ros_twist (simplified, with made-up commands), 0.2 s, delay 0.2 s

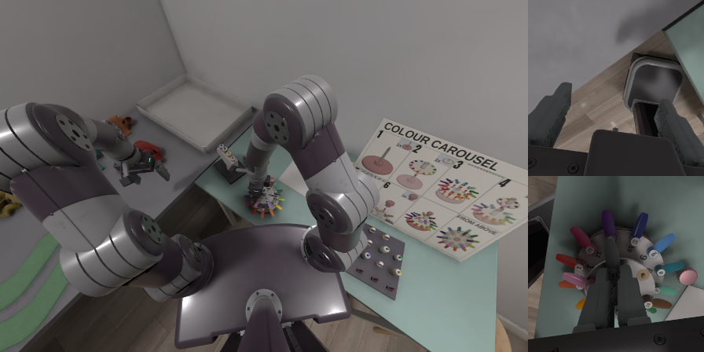R 315 -28 90, 0 0 -100, 97 -23 0, 11. L 379 352 183, 1 0 -100, 0 -100 0, 94. Base. Camera 8 -8 744, 50 -7 -86, -14 -99 0

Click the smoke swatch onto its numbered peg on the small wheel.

right_twist: {linear: {x: 0.000, y: 0.003, z: -0.014}, angular: {x: 0.00, y: 0.00, z: 0.00}}
right_gripper: {position: 0.000}
left_twist: {linear: {x: 0.000, y: 0.000, z: 0.000}, angular: {x: 0.00, y: 0.00, z: 0.00}}
left_gripper: {position: 0.094}
cmd_vel: {linear: {x: 0.000, y: 0.000}, angular: {z: 0.00}}
